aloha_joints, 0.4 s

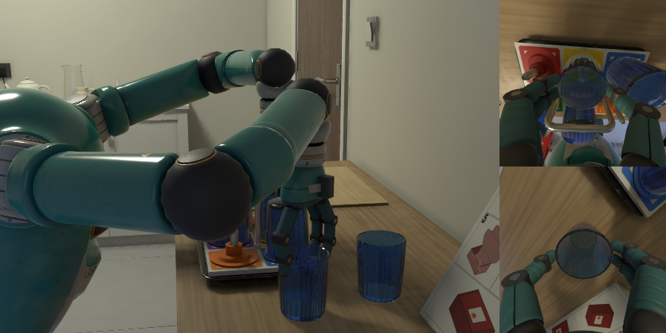R joints 107 76 -56 112 100 -101 18, 481 -216 93, -1 1 -100, 70 71 0, 79, tips 0 -48 146, 12 48 147, -12 48 147. L joints 132 53 -76 101 -74 93 -11, 485 49 125, 1 0 -100, 2 -100 0, 63, tips 0 41 145, 12 -40 147, -12 -39 147. Torso joints 317. Base. Camera 296 -1071 436, 12 97 -22, 99 -12 -1
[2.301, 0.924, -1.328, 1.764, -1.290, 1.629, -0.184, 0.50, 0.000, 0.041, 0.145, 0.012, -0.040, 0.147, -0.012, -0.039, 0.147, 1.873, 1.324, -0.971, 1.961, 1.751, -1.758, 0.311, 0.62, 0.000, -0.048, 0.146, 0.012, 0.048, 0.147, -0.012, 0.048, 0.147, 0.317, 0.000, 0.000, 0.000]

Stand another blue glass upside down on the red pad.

[2.309, 0.923, -1.322, 1.757, -1.282, 1.640, -0.187, 0.57, 0.000, 0.045, 0.145, 0.012, -0.046, 0.147, -0.012, -0.045, 0.147, 1.861, 1.324, -0.974, 1.967, 1.741, -1.747, 0.312, 0.56, 0.000, -0.045, 0.146, 0.012, 0.045, 0.147, -0.012, 0.041, 0.147, 0.317, 0.000, 0.000, 0.000]
